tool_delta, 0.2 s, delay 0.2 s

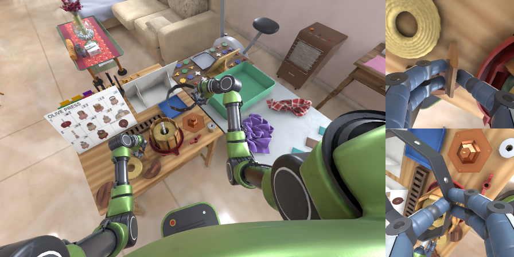R 27 655 569, -31 92 22, 85 37 -38, 0, tips 0 -7 145, 12 7 146, -12 7 146. L -299 873 364, -5 100 -4, 48 5 87, 9, tips 0 14 144, 12 -12 147, -12 -12 146. Base. Camera 1757, 0 86 51, 100 0 0

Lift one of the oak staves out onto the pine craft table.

R500500499501500500500t500523486i500483491m500483491 L500500500500500500509t500505500i500495500m500495500 B500500500
